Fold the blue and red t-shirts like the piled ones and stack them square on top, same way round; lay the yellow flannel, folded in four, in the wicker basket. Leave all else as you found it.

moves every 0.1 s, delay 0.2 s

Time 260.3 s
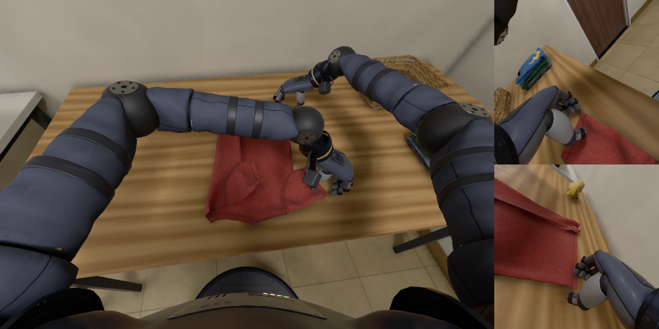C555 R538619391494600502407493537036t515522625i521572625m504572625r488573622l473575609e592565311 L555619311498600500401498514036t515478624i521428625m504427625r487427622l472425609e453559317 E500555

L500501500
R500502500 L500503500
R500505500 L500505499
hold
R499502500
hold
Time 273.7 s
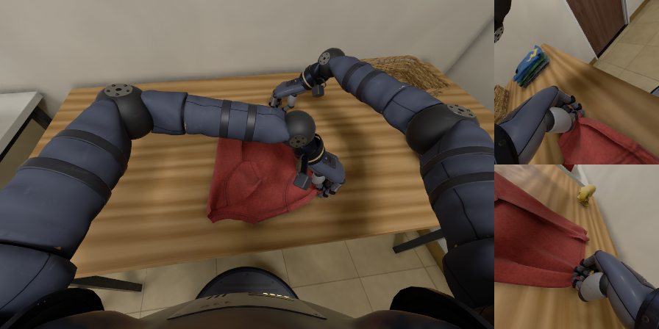C555 R533621388497600501404497528000t518550619i523560625m504557623r488555622l472557610e589566312 L551621312497600500401497514000t514441616i525445625m503449623r487450622l472449609e450560318 E500555

Rt502523486
Rm501492496
hold
R501503501i498478491 L500497501
R500501501500501499500 L498490501
R499498501i499477490m501491497 L495482501500499499500
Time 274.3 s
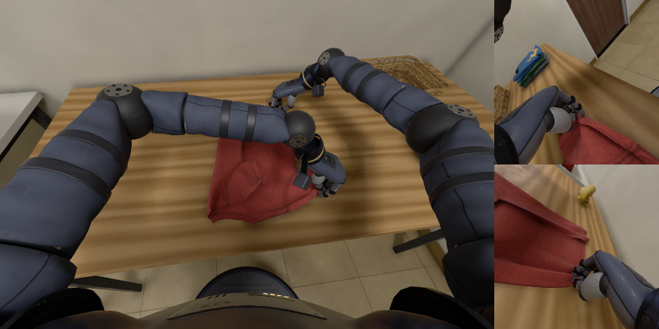C555 R533621388497600501404497528000t517551619i522559625m504556624r488553622l472555610e589566313 L551621312497600500401497514000t514441616i525445625m503449623r487450622l472449609e450560318 E500555

R498495501 L491476501500498499500
R497492501499500499500t504523486m501490496r500499500l500499500 L489473500500498499500
R496491500t502524485 L487474500
R495492500500500499500 L485477500500499498500
R495493501m500491496r500499500 L483480501500498498500e478489499
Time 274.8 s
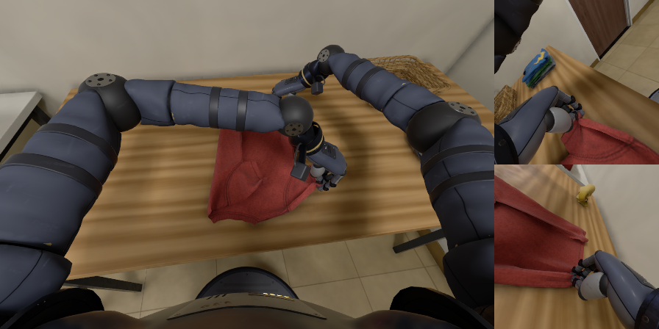C555 R532619388498600500404498528000t519551619i525559626m504555624r488553622l472555610e588564313 L548611312499600500401499512000t514441616i525445625m503449623r487450622l472449609e445555318 E500555

R494494501500500499500e497497501 L481482502499498498500e477489498
R494494500i494476490l500499500e496496503 L478482502499499497500
R493494500t501524485 L474483501499499497500
R492493501i495475489 L472484502500498497500
R492495501500500499500t503525485r500499500 L471488502500498497500
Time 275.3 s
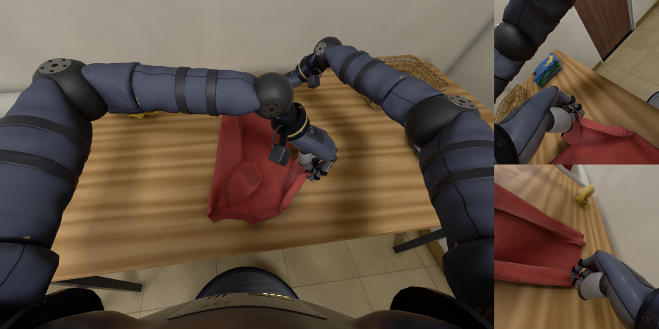C555 R529615388500600500404500528000t519552619i524560626m503553624r488552622l472554610e586562314 L538600312503600500401503510000t514441616i525445625m503449623r487450622l472449609e434549317 E500555

R492495501l501499500 L471490502499499497500
R492497501i497474488 L471493502499499497500
R492499501m502491495 L472495502499498497500
R492499501500500499500 L472499502500498497500
R492500501t502525484 L472502502500498497500
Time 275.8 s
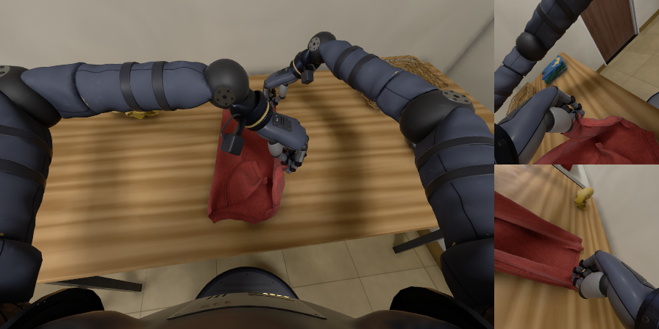C555 R525613389500600500404501528000t518552619i523560626m503554624r488551622l473553610e584561315 L523593313509600499401509507000t514441616i525445625m503449623r487450622l472449609e416550311 E500555

R492501500500500498500 L472505502499498497500e471506483
R492501500499500498500 L473507502499499497500
R492501501499499498500 L473509502500499496500
R491501501499499498500 L472512502500498496500
R492502501 L475513501499498497500
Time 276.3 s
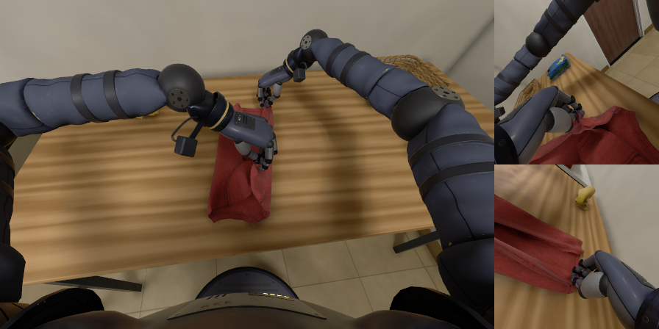C555 R521612389503600499404503528000t519552619i524560626m505554624r488551622l473552610e579560316 L508594314515599499401515503000t514441616i525445625m503449623r487450622l472449609e400553303 E500555

R494501500500500499500 L481510501500499498500
R498501500500500499500 L489507501500499499500
R499500500
hold
hold
